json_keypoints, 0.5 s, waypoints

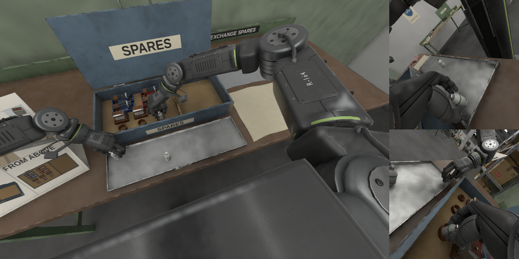R 520 -14 52, 2 1 -100, 1 100 1, 10, tips 13 27 105, 20 49 105, 5 50 106, -9 36 47, -18 35 43. L 416 186 34, 0 0 -100, 39 92 0, 39, tips 12 -14 104, 20 -65 105, 5 -66 105, -8 -34 55, -18 -33 50. Base. Head -20 58. Camera 119 -23 540, 50 -18 -85, -34 -94 0
{"right": {"points": [517.4, -15.1, 172.4, 520.2, -29.5, 52.4, 520.5, 0.5, 52.6], "thumb": [12.8, 26.7, 104.8], "index": [19.8, 48.8, 105.2], "middle": [4.9, 49.8, 105.5], "ring": [-8.9, 36.0, 46.8], "little": [-18.3, 35.1, 42.7]}, "left": {"points": [415.5, 185.8, 153.9, 427.2, 213.3, 34.0, 403.9, 159.1, 33.8], "thumb": [12.4, -13.7, 104.3], "index": [19.7, -64.9, 105.4], "middle": [5.4, -65.7, 104.8], "ring": [-8.5, -33.6, 55.2], "little": [-18.2, -32.9, 50.0]}, "base": [0.0, 0.0, 0.000], "head": [-0.346, 1.013]}

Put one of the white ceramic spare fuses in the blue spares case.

{"right": {"points": [517.4, -15.1, 172.5, 520.1, -29.9, 52.5, 520.5, 0.9, 52.7], "thumb": [12.9, 25.4, 104.9], "index": [19.8, 49.8, 105.2], "middle": [4.4, 50.9, 105.6], "ring": [-9.0, 36.2, 46.5], "little": [-18.0, 35.0, 42.7]}, "left": {"points": [415.5, 185.8, 153.9, 425.3, 208.7, 33.9, 405.9, 163.6, 33.8], "thumb": [12.4, -18.7, 104.3], "index": [19.7, -58.9, 105.4], "middle": [5.4, -61.7, 104.8], "ring": [-8.5, -34.1, 55.0], "little": [-18.0, -33.0, 50.0]}, "base": [-0.1, 0.0, 0.000]}
